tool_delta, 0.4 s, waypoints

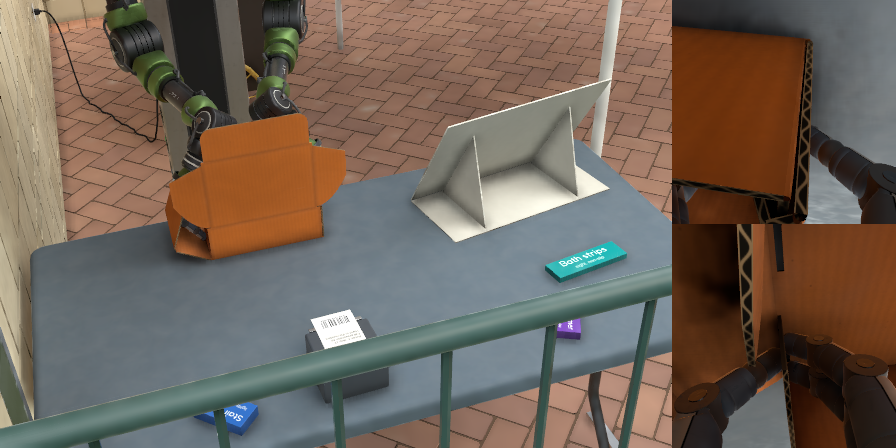R -340 1101 1585, 13 96 -24, 95 -5 30, 0, tips 0 -7 145, 12 6 146, -12 7 146. L -122 1113 1697, 1 91 -42, 97 10 23, 43, tips 0 19 144, 12 -44 146, -12 -38 147. Base. Camera 1876, -3 57 82, 100 5 0

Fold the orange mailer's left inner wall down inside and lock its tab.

R504500506500501500500t500527485i500472483m500478488 L500501502500500500473t500487496i500511500m500512498 B500500500
